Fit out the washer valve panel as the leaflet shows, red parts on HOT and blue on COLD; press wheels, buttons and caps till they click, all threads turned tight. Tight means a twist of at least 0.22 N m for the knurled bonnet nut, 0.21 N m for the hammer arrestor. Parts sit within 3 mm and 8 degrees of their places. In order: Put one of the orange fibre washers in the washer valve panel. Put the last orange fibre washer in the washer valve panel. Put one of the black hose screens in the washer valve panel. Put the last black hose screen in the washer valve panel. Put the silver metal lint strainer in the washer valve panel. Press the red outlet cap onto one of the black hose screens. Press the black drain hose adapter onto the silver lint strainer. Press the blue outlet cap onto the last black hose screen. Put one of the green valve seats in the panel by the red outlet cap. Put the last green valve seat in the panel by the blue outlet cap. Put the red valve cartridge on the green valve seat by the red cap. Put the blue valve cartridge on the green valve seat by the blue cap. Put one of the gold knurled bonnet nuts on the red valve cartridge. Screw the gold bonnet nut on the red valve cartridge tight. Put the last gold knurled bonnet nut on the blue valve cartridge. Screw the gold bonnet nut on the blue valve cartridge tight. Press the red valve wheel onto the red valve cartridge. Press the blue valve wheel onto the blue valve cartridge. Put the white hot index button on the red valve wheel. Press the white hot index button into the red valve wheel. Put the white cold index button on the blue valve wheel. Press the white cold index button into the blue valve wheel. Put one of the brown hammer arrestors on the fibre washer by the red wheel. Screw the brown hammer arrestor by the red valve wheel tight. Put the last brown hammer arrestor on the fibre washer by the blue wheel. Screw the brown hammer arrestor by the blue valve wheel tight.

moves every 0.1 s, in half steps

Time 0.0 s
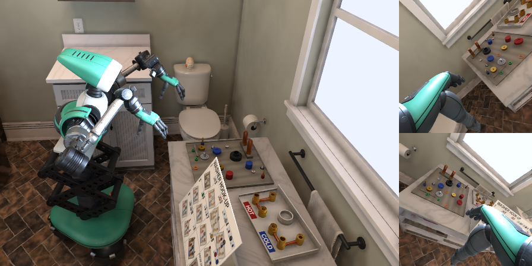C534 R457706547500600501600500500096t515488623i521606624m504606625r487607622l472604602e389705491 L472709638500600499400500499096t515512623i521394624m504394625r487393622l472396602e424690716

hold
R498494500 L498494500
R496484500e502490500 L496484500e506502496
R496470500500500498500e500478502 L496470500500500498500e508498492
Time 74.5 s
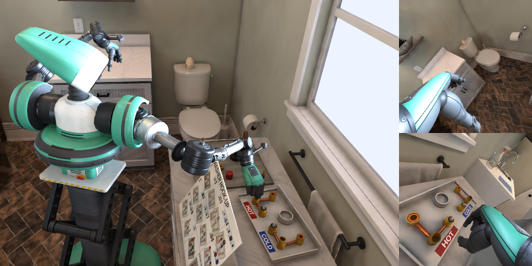C534 R569743499501600499551499414014t515526624i515567626m506543574r490540566l479539559e508666456 L401664631500600499480499402096t515512623i521394624m504394625r487393622l472396602e325661596

R445492603502448502500
R445494603502446500500
R443496599500446500500
R443498599500444502500
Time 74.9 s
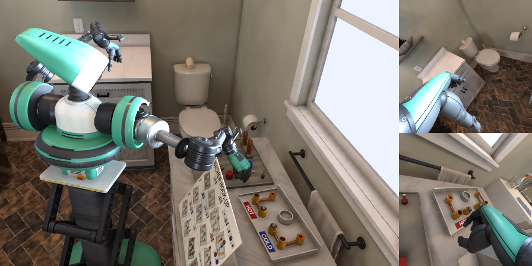C534 R557741521501600499581499442014t515526624i515567626m506543574r490540566l479539559e511664460 L401664631500600499480499402096t515512623i521394624m504394625r487393622l472396602e325661596

R445500601502444502500e521504531
R445500601502444500500e520510533
R445500601502446500500
R445504601500446500500
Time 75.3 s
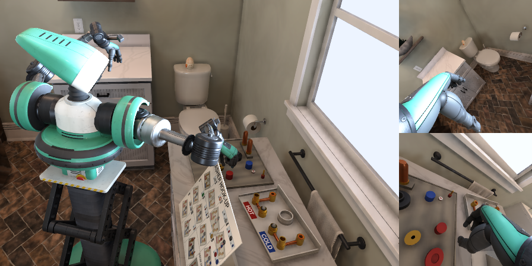C534 R545742544500600500598499480014t515526624i515567626m506543574r490540566l479539559e516665468 L401664631500600499480499402096t515512623i521394624m504394625r487393622l472396602e325661596

R445506601500448500500
R445508601502450500500
R445510601502450502500
R445516597500452500500
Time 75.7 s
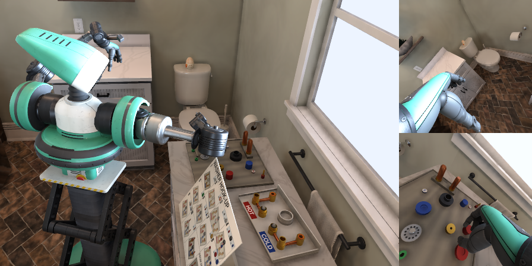C534 R532743566500600500598500520014t515526624i515567626m506543574r490540566l479539559e522667482 L401664631500600499480499402096t515512623i521394624m504394625r487393622l472396602e325661596

R447522594500456500500
R454526584502464500500
R461530568502474500500
R474532545502484500500
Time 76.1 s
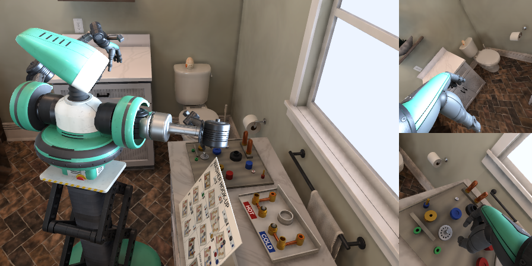C534 R522749585501600499589500546014t515526624i515567626m506543574r490540566l479539559e524670497 L401664631500600499480499402096t515512623i521394624m504394625r487393622l472396602e325661596

R485530525
R493520512
hold
hold
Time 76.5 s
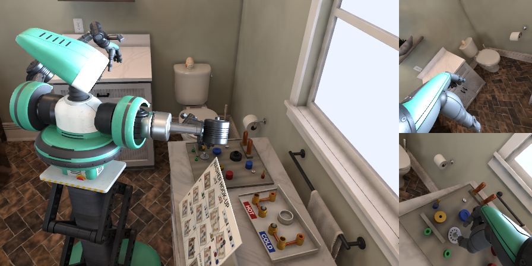C534 R520754589501600500588499548014t515526624i515567626m506543574r490540566l479539559e525671502 L401664631500600499480499402096t515512623i521394624m504394625r487393622l472396602e325661596

hold
hold
R502518496
R502534494t500502500i500497500
R502536496i500497499
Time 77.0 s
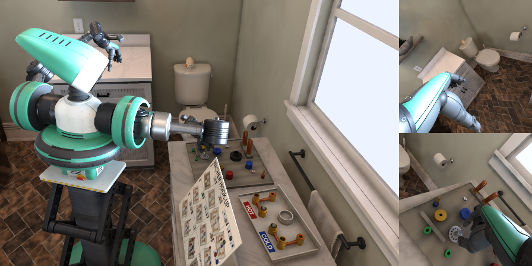C534 R520758588501600500588499548013t515527624i515567626m506543574r490540566l479539559e524672503 L401664631500600499480499402096t515512623i521394624m504394625r487393622l472396602e325661596

R502528500t501507499i501492498m500500499r500501499l500501499
R500516500t500500501i500499500m500500501r500500501l500500501
Rt500503500i500497500m500501500r500501500l501500500
Rt499499501i499502501m500501501r500500501l500500501
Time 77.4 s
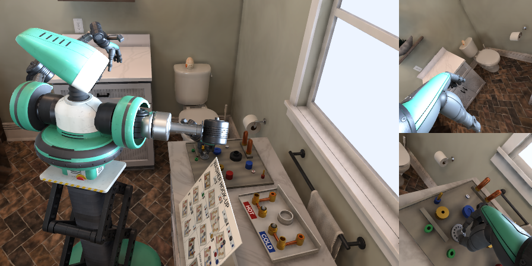C534 R520762588501600500588499548008t515530624i515563625m506543574r490540566l479539559e524673505 L401664631500600499480499402096t515512623i521394624m504394625r487393622l472396602e325661596

Rt500504499i500497499
Rt500502500i500499500
Rt500505500i500496500
Ri500498501
Rt500504500i501497500
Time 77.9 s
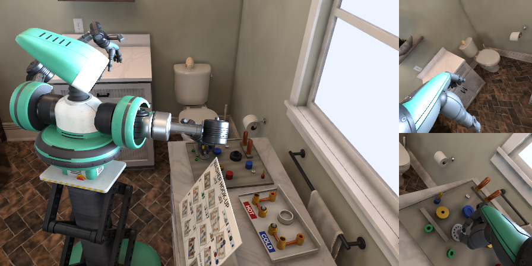C534 R520762588501600500588499548003t515534625i515560626m506544574r490540566l478539560e524673505 L401664631500600499480499402096t515512623i521394624m504394625r487393622l472396602e325661596

Rt500501500i500499500
Rt501505498i501495498m500500499r500500499l501500499
Rt501508497i501492497m500500497r500500497l501500497
hold
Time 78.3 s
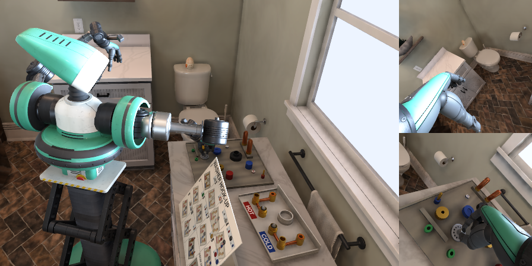C534 R520762588501600500588499548002t515535624i516559625m506544573r490540564l479539558e524673504 L401664631500600499480499402096t515512623i521394624m504394625r487393622l472396602e325661596

Rt500509498i501492498m500500497r500500497
Rm500500497r500500497l501500497
Rm500500497
Rt501509497i501491497m500500497r500500497
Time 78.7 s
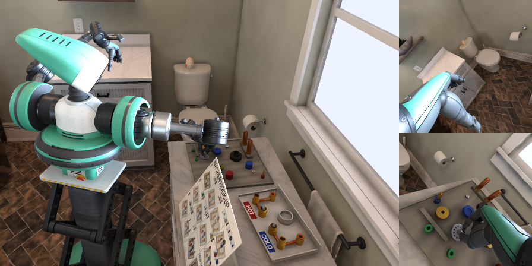C534 R520762588501600500588499548001t515535624i516559625m506544569r490540561l479539555e524673505 L401664631500600499480499402096t515512623i521394624m504394625r487393622l472396602e325661596

R502496498m500500497r500500497l500500498
R511482487500502500500m500500497l500500498
R523464471500504500500t501510497m500500497r500501497l500501498
R543456448500512500500m500500497
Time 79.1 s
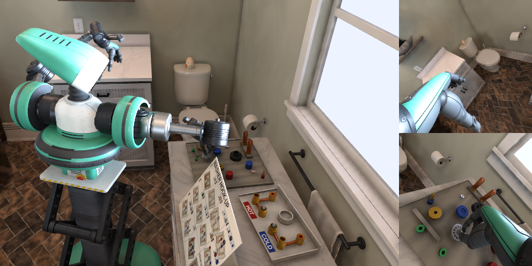C534 R524756584501600500589499546001t515535624i516559625m506545566r490541558l479540553e524671500 L401664632500600499480499402096t515512623i521394624m504394625r487393622l472396602e325661596

R562458425500522502500m500500497l500501499
R572462413498528502500i501490497r499501499l500501499
R576468412498530500500e482486417 Le502500500
R576476410500532500500t502511496i502489496r500501499l500501499
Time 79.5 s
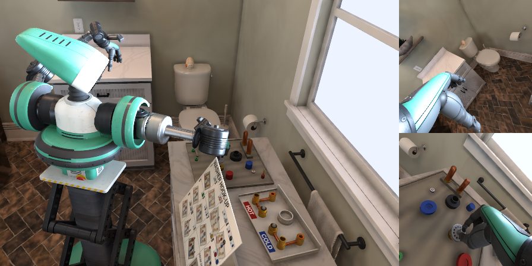C534 R540749565500600500597500526001t515535624i516559625m506545563r490542557l479541551e522667482 L401664631500600499480499402096t515512623i521394624m504394625r487393622l472396602e325661596

R576480410500534500500r500501499
R577482408498536500500
R578482410498536500500
R578484410500536500500e476494455
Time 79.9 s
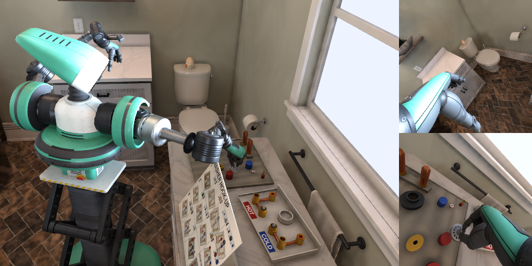C534 R557745544500600500600500499001t516535624i516558625m506545563r490542556l478541551e516664468 L401664631500600499480499402096t515512623i521394624m504394625r487393622l472396602e325661596

R579486408500536500500e478502463
R579488408498534500500e481500469
R579490408498534498500e485498477
R579492408500534498500e489498483
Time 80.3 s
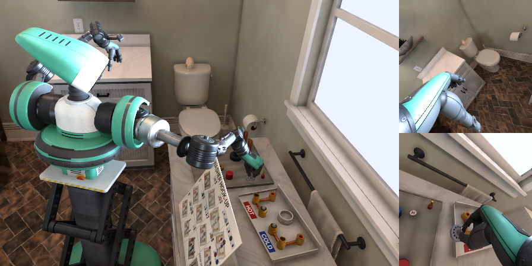C534 R574743524500600500596500473001t516535624i516558625m506545563r490542556l478541551e512664461 L401664631500600499480499402096t515512623i521394624m504394625r487393622l472396602e325661596

R577494408500532500500e492500490
R577494408498530500500e496498496
R577500406498526498500e500504500
R577506408500518498500
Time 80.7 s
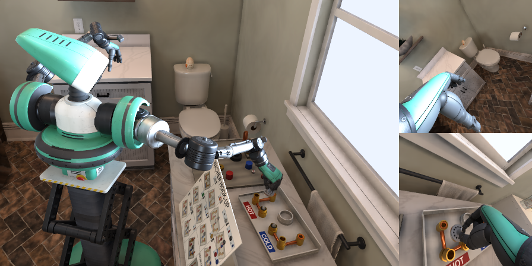C534 R591742503499600500589500453001t516535624i516558625m506545563r490542556l478541551e511664459 L401664631500600499480499402096t515512623i521394624m504394625r487393622l472396602e325661596

R572512411
R562520421
R549526436
R532530460
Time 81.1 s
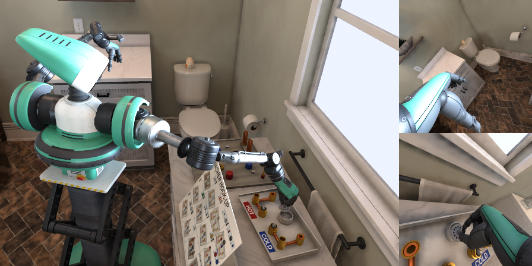C534 R604747487499600500588501452001t516535624i516558625m506545563r490542556l478541551e512665461 L401664631500600499480499402096t515512623i521394624m504394625r487393622l472396602e325661596

R517528479
R506516492
hold
hold
R500500500
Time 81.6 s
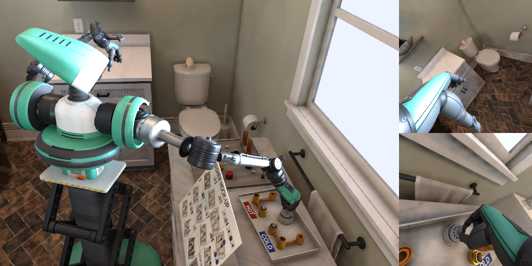C534 R605750485500600500588500452001t516535624i516558625m506545563r490542556l478541551e513666463 L401664631500600499480499402096t515512623i521394624m504394625r487393622l472396602e325661596

R500500500
R500502500
R502504500500502500500
R502506498
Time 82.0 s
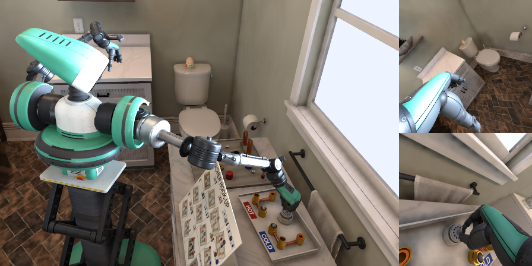C534 R606751485500600500587500451001t516535624i516558625m506545563r490542556l478541551e514666463 L401664631500600499480499402096t515512623i521394624m504394625r487393622l472396602e325661596

R500508498
R500510498
R500510500
R500510500
